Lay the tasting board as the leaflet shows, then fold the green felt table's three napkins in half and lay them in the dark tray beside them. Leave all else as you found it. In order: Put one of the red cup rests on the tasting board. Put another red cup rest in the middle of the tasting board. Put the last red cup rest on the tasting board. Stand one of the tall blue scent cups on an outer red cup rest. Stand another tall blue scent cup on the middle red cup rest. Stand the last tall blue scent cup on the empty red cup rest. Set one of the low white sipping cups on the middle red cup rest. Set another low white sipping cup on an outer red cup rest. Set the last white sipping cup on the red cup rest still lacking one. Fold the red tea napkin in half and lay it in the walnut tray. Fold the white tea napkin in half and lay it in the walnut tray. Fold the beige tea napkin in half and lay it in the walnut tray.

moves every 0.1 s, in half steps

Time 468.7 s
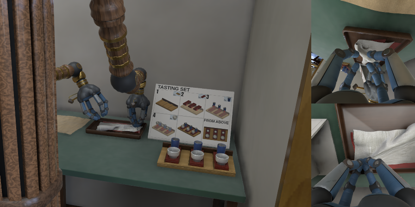C517 R484651640500600500443500582000t500492679i511500680m500507681r489499680e473565536 L434636627554581477454551572041t500530679i530500679m500470679r470500679e357572546

L498500501507530487500
L500502500507532487500
L499500498504532486500
L497500500503528488500
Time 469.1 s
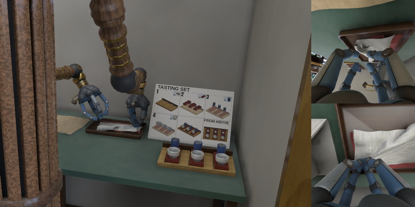C517 R484651640500600500443500582000t500492679i511500680m500507681r489499680e473565536 L434637626555576467478552583041t500530679i530500679m500470679r470500679e357568552

L498500501504522489500
L499498498504516492500
L497498497502512496500
hold
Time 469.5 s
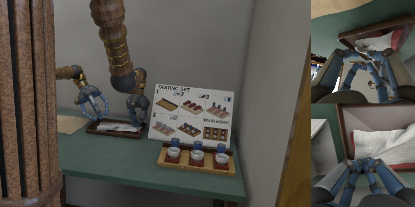C517 R484651640500600500443500582000t500492679i511500680m500507681r489499680e473565536 L434637627555574462490551585041t500530679i530500679m500470679r470500679e358565557

hold
hold
hold
L499500496503498503500t500497500i497500500m500502500r503500500
L499500493505496509500t500495500i495500500m500505500r505500500
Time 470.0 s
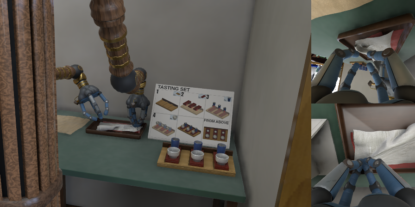C517 R484651640500600500443500582000t500492679i511500680m500507681r489499680e473565536 L434637627555575463489551586040t500529679i530500679m500470679r471500679e358565557

L498502488507492515500
L497500487508490519500t500497499i495500498m500504498r504500498
L496504483509486524500t500492496i487500493m500512494r512500494
L499504483511484527500t500499500i499500500m500501500r500500501
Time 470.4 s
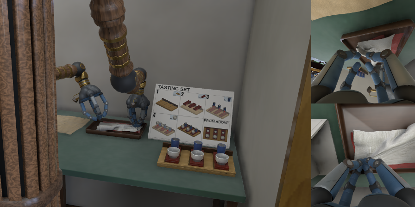C517 R484651640500600500443500582000t500492679i511500680m500507681r489499680e473565536 L433638624546584471476543587027t500523677i522500677m500477677r478500677e358569550

L499506480511484530500i503500502m500498502r497500502
L499504480511484530500t500504502
L499504483512484531500r498500501
L499506483512484531500
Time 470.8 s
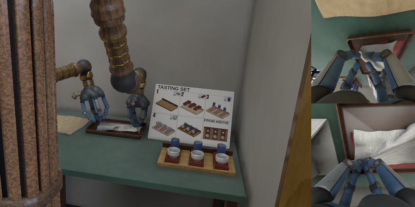C517 R484651640500600500443500582000t500492679i511500680m500507681r489499680e473565536 L433639621528594483457528586030t500525678i524500679m500476678r475500679e359573543

L499506486513486528500
L500508484513486528500
L499514486513488526500
L500520484512494521500
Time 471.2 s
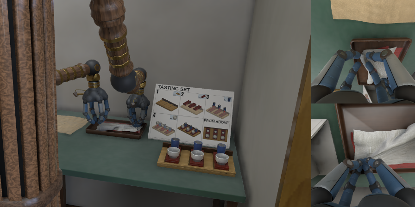C517 R484651640500600500443500582000t500492679i511500680m500507681r489499680e473565536 L432642619509599495444509582030t500525679i524500679m500476678r475500679e361574540

L498522488510498515500
L501518494509500511500
L500510497505500506500
hold
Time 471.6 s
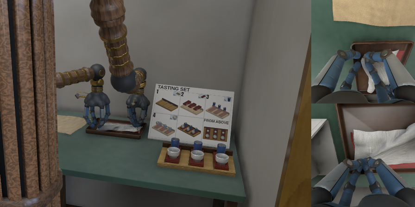C517 R484651640500600500443500582000t500492679i511500680m500507681r489499680e473565536 L432646617500600501443500582030t500525679i524500679m500475678r475500679e363574539

hold
L500506497
L500512497
L503514497
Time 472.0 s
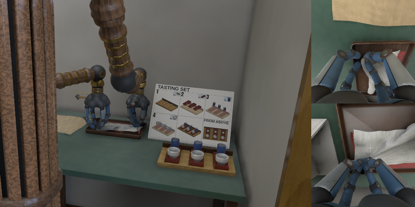C517 R484651640500600500443500582000t500492679i511500680m500507681r489499680e473565536 L432647617500600500443500582030t500525679i524500679m500475678r475500679e363574539

L503512497499500498500
L500508497
hold
hold
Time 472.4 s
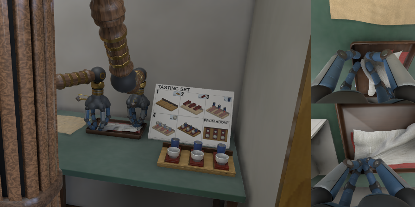C517 R484651640500600500443500582000t500492679i511500680m500507681r489499680e473565536 L433649617500600500443500582030t500525679i524500679m500475678r475500679e363574539

hold
Lt500496500i495500500m500504500r505500500
hold
Lt500496500i495500500m500504500r506500500
Lt500496500i495500500m500505500r506500500
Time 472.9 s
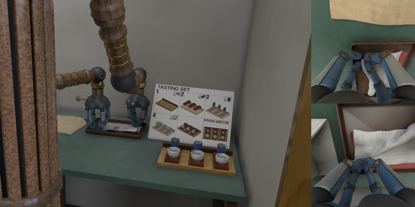C517 R484651640500600500443500582000t500492679i511500680m500507681r489499680e473565536 L433649617500600500443500582023t500521679i520500679m500479679r480500679e363574539

Lt500496500i495500500r505500500
Lt500496500i494500500m500505500r506500500
Lt500496500i494500499m500505500r506500499
Lt500496500i494500499m500505500r506500499
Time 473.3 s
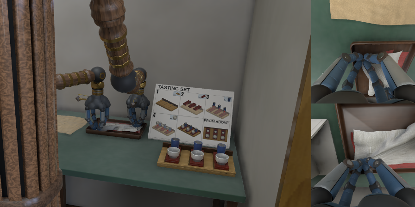C517 R484651640500600500443500582000t500492679i511500680m500507681r489499680e473565536 L433649617500600500443500582013t500516679i514500679m500484679r486500679e363574539

Lt500495500i494500500m500505500r506500500
Lt500495500m500506499r506500499
Lt500495500i494500499m499507499r508499500
Lt500494499i491500500m499508498r509499499
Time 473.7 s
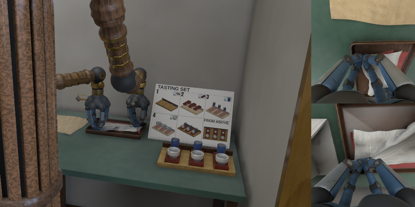C517 R484651640500600500443500582000t500492679i511500680m500507681r489499680e473565536 L433649617500600500443500582007t500513680i511500681m501486681r488501681e363574539

Lt500492499m499510500r508499499
Lt500491498i490500498m498511499r505499496
Lt500489498m498506496
Lt500489495i487500494m498515493r515499494
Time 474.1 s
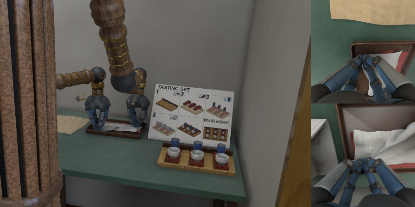C517 R484651640500600500443500582000t500492679i511500680m500507681r489499680e473565536 L433649617500600500443500582004t500511683i510499684m501487684r487500683e363574539

Lt500481488i472501485m499529485r530500486
Lt500473480i458501472m499545473r544501474
Lt500467475i449501462m498554462r552500462
Lm498554461r552500461
